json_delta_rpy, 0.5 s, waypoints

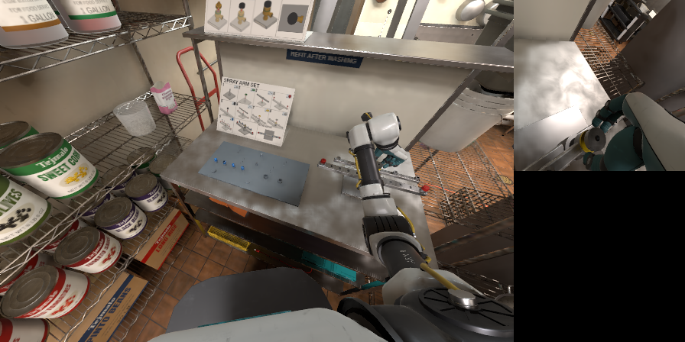R 470 -552 1028, 0 0 -100, 2 -100 0, 37, tips 15 21 125, 24 73 126, 6 72 126, -10 42 57, -22 41 51. Base. Camera 72 -15 1525, 65 -8 -76, -13 -99 0

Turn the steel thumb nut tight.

{"arm": {"position": {"x": -0.7, "y": -0.3, "z": -0.4}, "rotation": {"roll": 0.4, "pitch": 0.2, "yaw": 62.0}, "thumb": {"thumb_x": 0.0, "thumb_y": 0.0, "thumb_z": -1.0}, "index": {"index_x": 0.1, "index_y": 0.2, "index_z": -0.1}, "middle": {"middle_x": 0.0, "middle_y": 0.8, "middle_z": 0.0}, "ring": {"ring_x": 0.0, "ring_y": -3.2, "ring_z": 6.9}, "little": {"little_x": 1.2, "little_y": -1.9, "little_z": 8.2}}}
